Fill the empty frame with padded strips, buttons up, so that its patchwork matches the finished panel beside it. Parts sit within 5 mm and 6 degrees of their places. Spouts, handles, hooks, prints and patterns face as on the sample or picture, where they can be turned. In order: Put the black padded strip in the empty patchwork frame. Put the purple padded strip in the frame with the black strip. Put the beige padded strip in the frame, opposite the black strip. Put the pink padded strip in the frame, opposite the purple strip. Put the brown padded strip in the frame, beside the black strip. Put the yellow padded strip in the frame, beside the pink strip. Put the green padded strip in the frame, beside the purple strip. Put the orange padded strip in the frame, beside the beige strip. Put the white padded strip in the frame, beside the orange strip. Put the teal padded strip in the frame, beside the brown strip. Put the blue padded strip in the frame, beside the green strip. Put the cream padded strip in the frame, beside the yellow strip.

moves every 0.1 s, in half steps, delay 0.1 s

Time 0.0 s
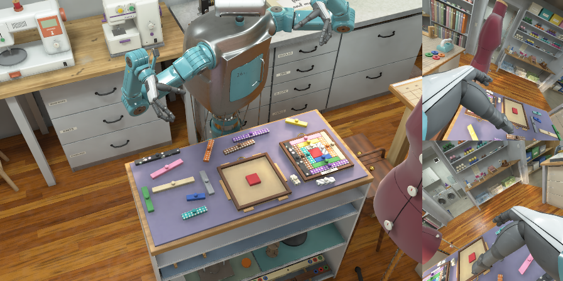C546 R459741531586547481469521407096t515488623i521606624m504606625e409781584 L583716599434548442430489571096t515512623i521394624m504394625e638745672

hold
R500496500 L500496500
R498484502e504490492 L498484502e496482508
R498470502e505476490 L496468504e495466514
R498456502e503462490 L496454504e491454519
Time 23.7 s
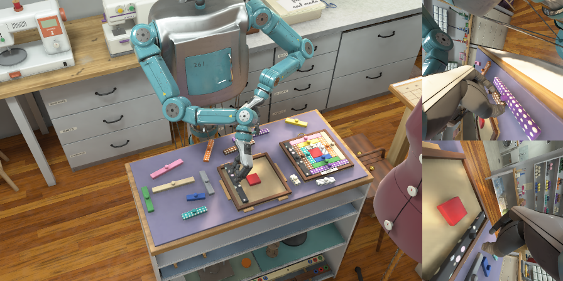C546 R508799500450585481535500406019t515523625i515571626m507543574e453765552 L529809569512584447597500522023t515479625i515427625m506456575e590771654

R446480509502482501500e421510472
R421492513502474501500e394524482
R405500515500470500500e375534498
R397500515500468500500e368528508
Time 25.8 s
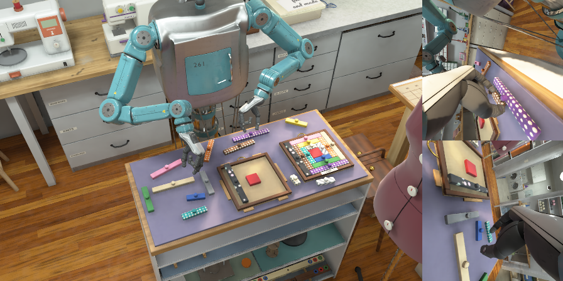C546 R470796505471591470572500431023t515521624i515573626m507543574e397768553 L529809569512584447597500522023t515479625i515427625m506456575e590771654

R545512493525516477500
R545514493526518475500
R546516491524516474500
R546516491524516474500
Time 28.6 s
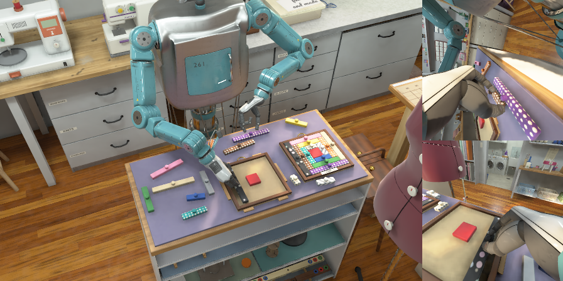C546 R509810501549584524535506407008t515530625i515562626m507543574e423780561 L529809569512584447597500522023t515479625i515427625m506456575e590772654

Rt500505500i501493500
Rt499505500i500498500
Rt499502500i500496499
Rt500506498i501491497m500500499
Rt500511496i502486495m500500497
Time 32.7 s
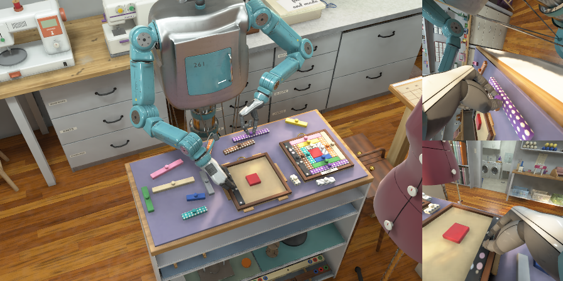C546 R506812498553583517530501405004t516532625i516557626m507545565e421782563 L529813569512584446598500522002t515466625i516441626m506456572e589772655

Rt500502500i500498500 L500494500t502485495m500500497
R501500498t500499500i500501500 L500484500m500500497
Rt500498500i500501500 L501460498t501487496i502513496m500500497
R500500500t500498500i500502500 L500442494t501492497i502509497m500500497
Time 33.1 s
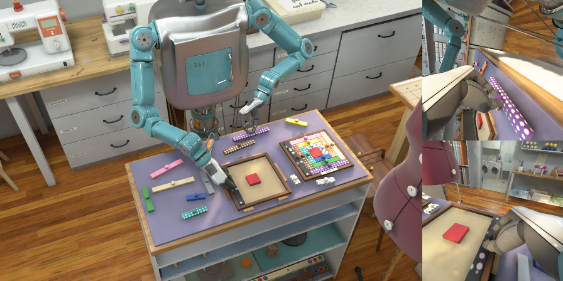C546 R506812498553583518530501405006t516530625i516558626m507544565e421782563 L529808569512584447598500522002t515465625i516441626m506456569e590771654

Rt500498500i499503500 L500444481t500493498i501508498m500500497
R500498500t500495500i499508500m500500502 L503460463m500500497
R500492500t500491500i499514499m500501503 L506478436t501492498i501507498
R500482500t500490500i500514499m500501504 L509492414
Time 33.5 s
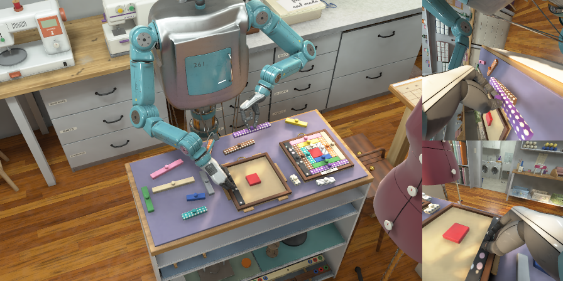C546 R506811498553583518530501405014t515526625i515565626m507545566e421782563 L530801561512584447598500522003t515466625i516441626m506456566e591772645

R498468499500502500500t500495499i500508499m499499507 L509498401
R494456500500504500500 L511500398
R480464502500514500500 L511500396t501491498i501508498e471508420
R468482506500522500500i500499500m500500502 L509500397t501490497i501509497m500500499
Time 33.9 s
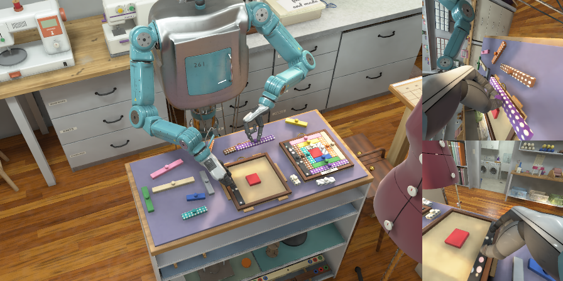C546 R504804498554583515525501403023t516521624i515574625m506543573e420782563 L532801540512584447598500522003t515466625i516441626m506456565e586774627

R457496508500530500500 L509500397t501489497i501511496
R449498507500536500500 L509500397t501488496i502513495m500499498
R446500509501538498500 L511498396t501486496i502513495
R448500509500538500500 L511498396t502485495i503514495
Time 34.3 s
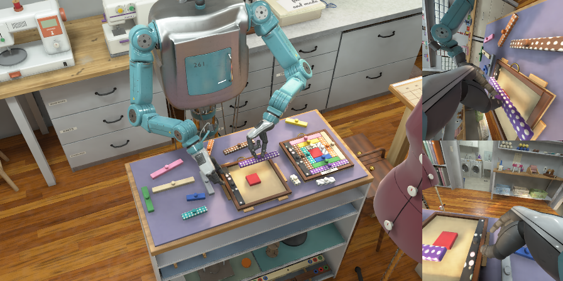C546 R494803499556583501501501400022t516521624i515573625m506544574e416786572 L534801518512584447598500521003t515466625i516441626m506455564e580771610

R448502509500538500500 L509500397
R448502509500540500500 L510500400i502514495
R448502509500540500500e499514540 L509502408
R448500509499538502500e502510537 L509506420
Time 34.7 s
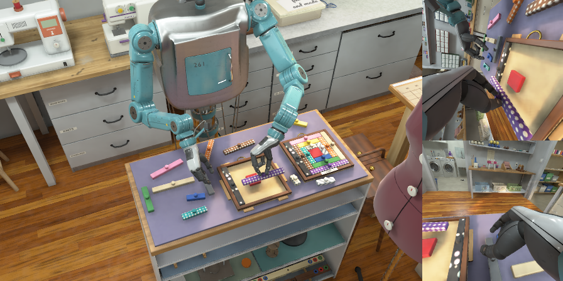C546 R483803501555582485472501404022t516521624i515573625m506544574e416790582 L536801497511584447598500521003t515466625i516441626m506455563e571764593

R446500509499538502500e499508532 L506518447
R448502509500538500500e491504520 L503526473
R451502508500538500500e492504516 L503528492
R451500508500538500500e502504518 L503520497t502489497i502510497m500500499
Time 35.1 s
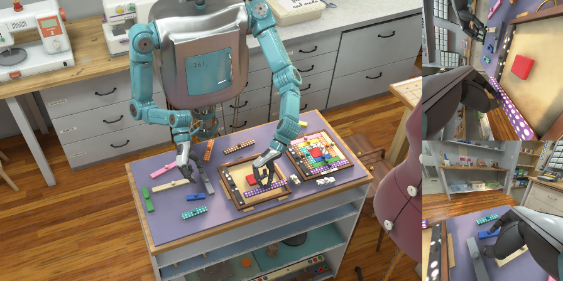C546 R471803502548582470447500415022t516521624i515573625m506544574e414791587 L536805489512584447598500521003t515466625i516441626m506455563e565761587

R451502508500540500500e497502509 L500510500t501493498i501507498
R451500508499540502500e494500504 L499504502500498500500m500501501
R449500507501538503500e504500508
R451502508502538501500e502500505 Lm500501502
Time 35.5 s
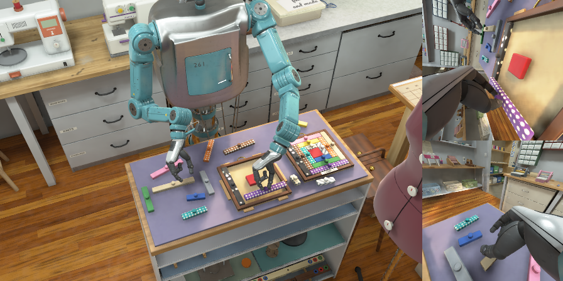C546 R460803503537583458425500434022t516521624i515573625m506544574e414792589 L536806489512584447597500522003t515466625i516441626m506455563e564761587

R453504507500538500500e495498496
R458506504499534502500e499500497
R469518504499524502500e504502506
R480530502500516500500e502504511
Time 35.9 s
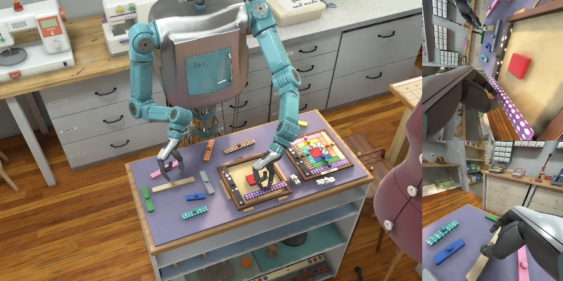C546 R450806504526583450411500455022t516521624i515573625m506544574e414792590 L536807489512584447597500522003t515466625i516441626m507456564e564761587

R489530500
R498522499
R500512500
hold
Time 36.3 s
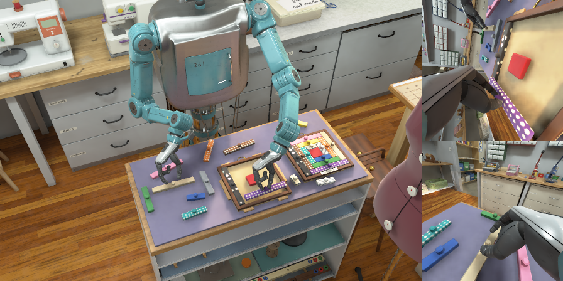C546 R450810504525582449410500456022t516521624i515573625m506544574e414792591 L536806489512584447597500522003t515466625i516441626m507456564e564761587

hold
R501508503502502501500t500502500i500498500 L501502498500502500500
R501516503t500504500i500496500 L501506498497504501500
R501518503i500496500 L501510498497504501500
R499516502499500502500t500503500i500496500 L500514500
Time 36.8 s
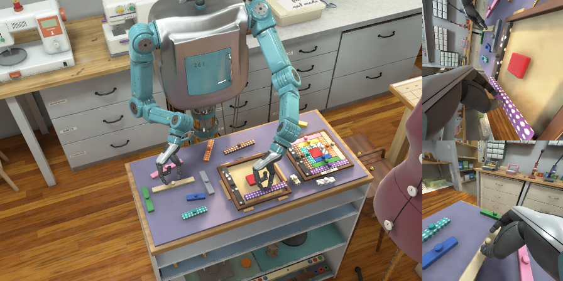C546 R450812504524583450410500457019t516523624i515571625m506544574e414792592 L537807489511583446598501521003t515466625i516441626m507456564e564761587

R499510502t500503500i500496500 L501514498
R500506500i500496500 L501514498
Rt499503500i500495500 L501512496
Rt499503500i500495500 L501512496
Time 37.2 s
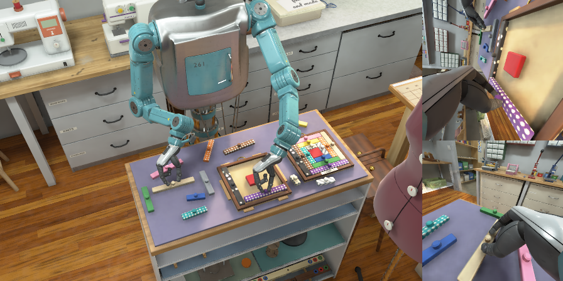C546 R450814504524583449410500457015t516526624i516567625m506544574e414792593 L537810489510583445598501520003t515466625i516441626m507456564e562762587

Rt499503500i500495500 L499508496
Rt499504500i500495500 L499508497
Ri500495500
Rt499504500i500494500
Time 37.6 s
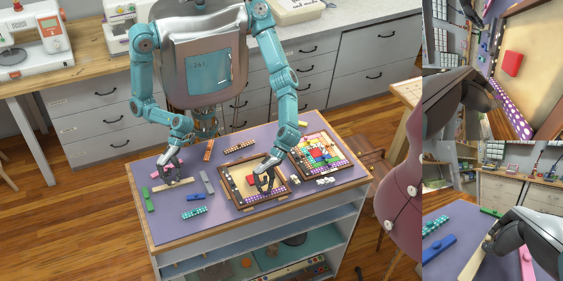C546 R449813504524583449410499457008t516529624i516562626m506544574e414792593 L536812488510583445598501520003t515466625i516441626m507456564e561761586

Rt499504500
Rt499504500i500499499
Rt499504500
Rt500501500i501495499
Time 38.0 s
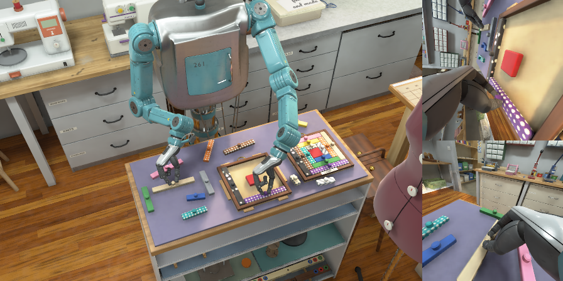C546 R449813504523583449410499457005t516532624i516560626m506544574e414792593 L537812488510583445598501520003t515466625i516441626m507456564e561761586

R503502499t500505498i502488497m500500499 Lt500494498i501506498
R501496498t500509497i503483495m500500497 Lt500498500i500502500
R503484499t500512496i502484495 L502500501t500501500i500499500
R500458500t500509497i501490497m500500497 L502498501t500501500
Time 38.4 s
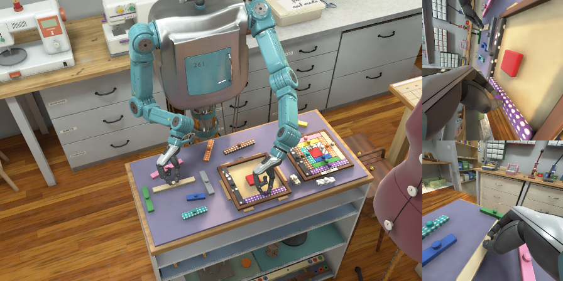C546 R450813504524583450410500457003t516532624i517557626m506544572e414792592 L537812488510583445598501520004t515467625i515440626m507456564e562762586

R502440501500498500500t500506498i500495498m500500497e505496479 Lt500502500i500498500
R515444501500492500500m500500497e504496476 Lt500503500i500498500
R529460502500486500500m500500497e507496479 Lt500505500i499494500m500500501
R547480504502476501500m500500497e507498487 L498492499t500510499i499490499m500499503
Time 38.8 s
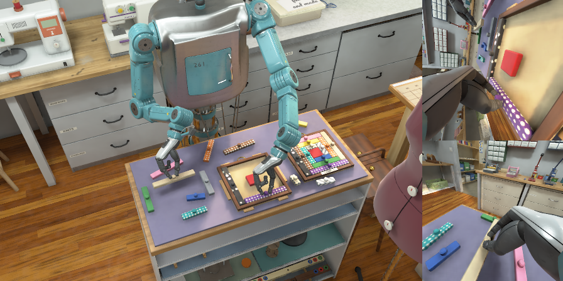C546 R452802505525583450411500454004t515532624i516557625m506544569e416792588 L537812488511583445598501520007t515469625i516438626m507456565e562762586

R564492506500468500500e505498491 L500484500t500510499i499490499m500500504
R571500508500464500500e503498491 L501468503t500507500
R574502507500462500500e504498489 L505458510500502500500i500497500m500500503
R576500508501462498500e505496485 L513464528500506500500
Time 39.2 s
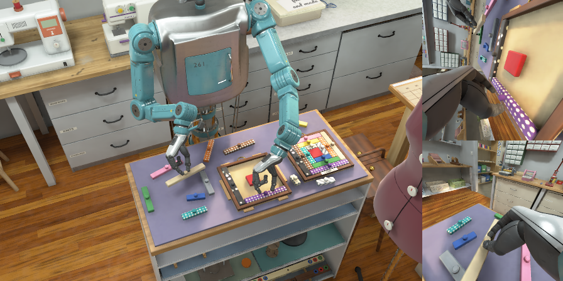C546 R466801506536583458424500435004t515532624i516557625m506544567e417791586 L537807489510583445598501520022t515479624i515428625m507456568e565761587

R578500508501462498500t501507498i501493498m500500499 L523480550502508501500m500500502
R578500508500462500500t501508498i501492498m500500498 L534492571502512501500m500500502
R576500506500460500500t502507498i501493498 L540498586502516501500m500500502
R576500506501460498500t502508498i502492497m500500498 L543502594502516501500m500500502
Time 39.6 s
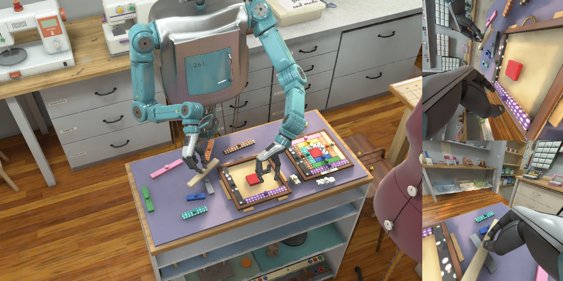C546 R482801508546583470445500416004t515532624i516557626m506544565e419790582 L542803500507583445599501513023t515479625i515427625m507456571e576765599

R576500506501462498500t502510498i502491497e509490467 L545502594500516500500m500500502
R578498506501462498500t501511497i501490497m500501498e502482452 L545500594500518500500
R578500506500462500500t501512496i501488496e503480448 L545500596502518501500m500500502
R576500506500462500500t502513496i502486495e513482456 L543502596502518501500
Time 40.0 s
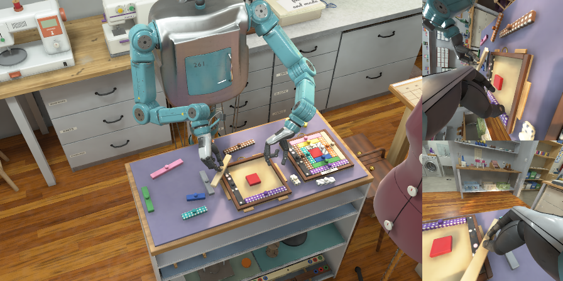C546 R499801510553583484471500404004t516533624i516557626m506545563e421787573 L551803520500583445600500501023t515479625i515427625m507456573e588767615

R576500506501462498500e522484463 L545502594502518501500m500501501
R578498506501462498500e525478460 L545500594502516501500
R580498507500460500500e521470448 L545500594502516501500
R579500505500460500500e525468447 L543502594502518501500
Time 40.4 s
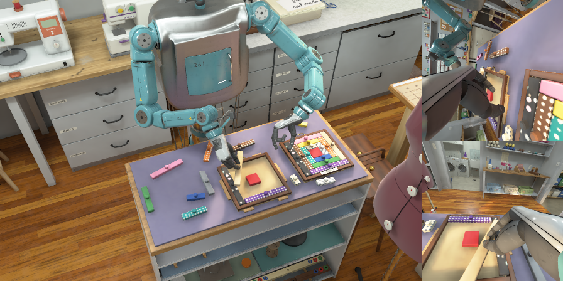C546 R518801512555583502502500400003t516533624i516557626m506545563e426783564 L561803543493584446599500488023t515479625i515427625m507457574e597764633

R577500504501462498500e534470457 L543502594502518501500
R579498505501462498500 L543500594500516500500
R578498506500462500500 L545500594501516498500
R572502506500466500500 L545500594503516499500
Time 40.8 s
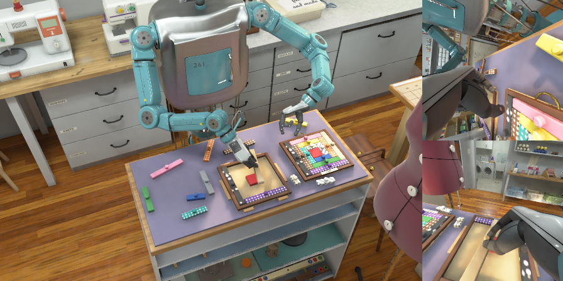C546 R533801514553583515527501404003t516533624i516557626m506545563e435776556 L569803561488584447597500477023t515479625i515427625m507457574e603756649

R562506505501472498500 L544500592502516501500
R540516501501482498500 L542504587502516501500
R521526501500490500500 L536508578502516501500
R506528500t501511497i501489496 L526520558
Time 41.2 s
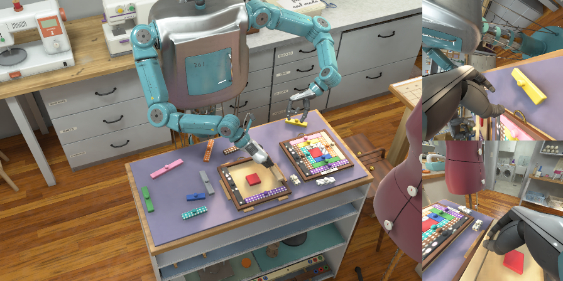C546 R544804515550583525544501410003t516533624i516557626m506545563e442772554 L579804582481585450593500464023t515479625i515427625m507457574e606743662

R502520501t501507499i501493498 L515530535500506500500
Rt501505499i501494498m500500501 L507530515
R500504500m500499501 L502522505
Rt501506498m500499502
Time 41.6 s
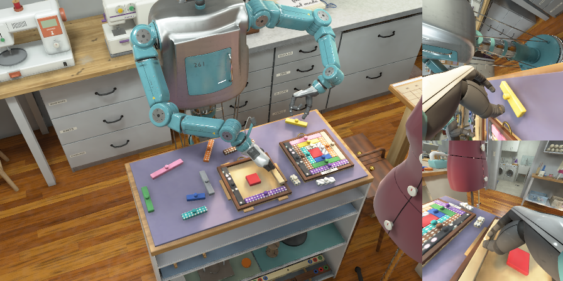C546 R544807515550583525544501410004t516532624i516557626m506545563e443773554 L581809587479584451592500462023t515479625i515427625m507457574e606743664

hold
hold
R498502499501504496500
R498506499504508495500
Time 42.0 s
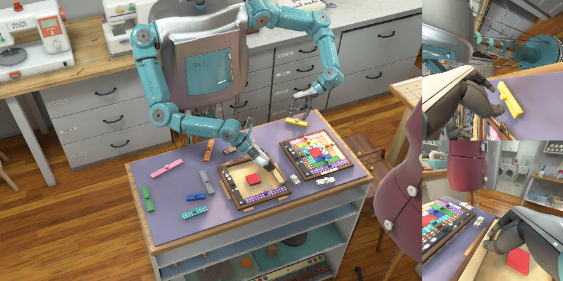C546 R544807515550583525544501410004t516532624i516557626m506544565e442773555 L581809587480585451592500462023t515479625i515427625m507457574e606743664

R498510499
R500512500
R500514500
R502514501
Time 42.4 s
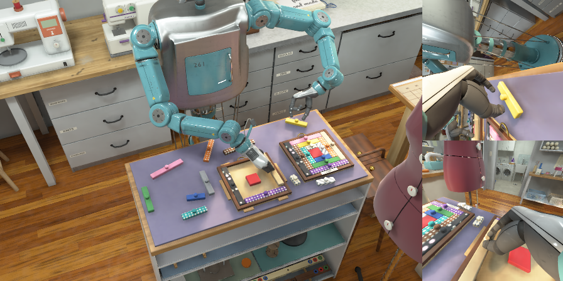C546 R544809515552582525541501409004t516532624i516557626m506544565e442774556 L581809587480585451592500462023t515479625i515427625m507457574e606743664

R504514501
R504512501
R502510501
R500508500
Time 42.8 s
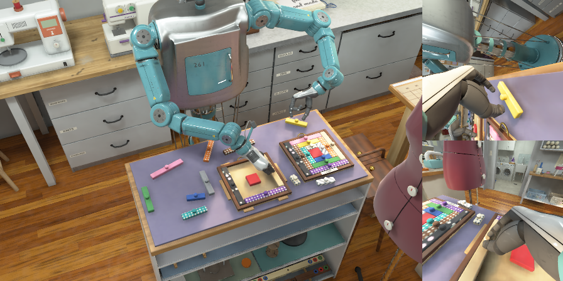C546 R545812515552582525541501409004t516532624i516557626m506544565e443774557 L581809587480585451593500462023t515479625i515427625m507457574e606743664

hold
R500504500t501507498
Rt501509498i501493498
Rt501510497i501491497m500500499
Rt501508498i501493498
R500502500t500503499i500498499
Rt500499500i500501500m500500501
Rt500498500i500502500m500500501
Rt500498500i500502500
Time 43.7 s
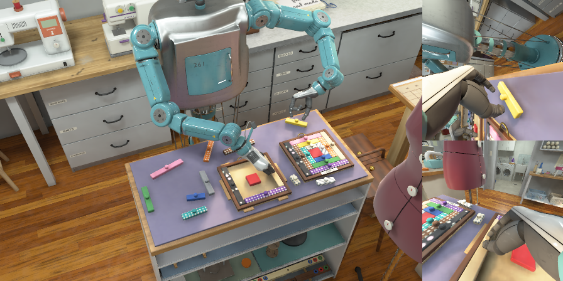C546 R545812515552582525541501409006t516530624i516558625m506544565e443774557 L581809587480585451593500462023t515479625i515427625m507457574e606743664

Rt500497500i500503500
R500500500t500494500i499508500m500500501
R500492500t499487500i499516500m500500502
R500482500t499487500i499518500m500497505
R498466499t499494500i499511500m500498505
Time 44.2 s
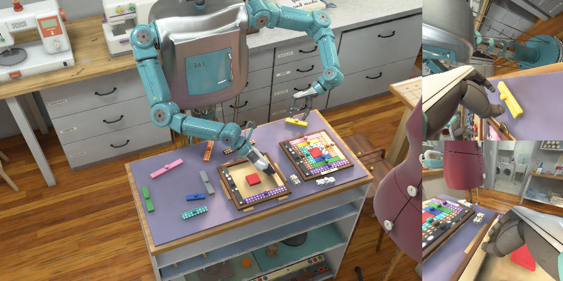C546 R545811515552582525541501409019t516522624i515569625m506544566e443774557 L581809587480585451593500462023t515479625i515427625m507457574e606743664

R494456500499498502500t500501500i500502500m500500506e490488481
R480462502498490506500i500497500m500501505
R467478503494482511500
R454490503491474514500
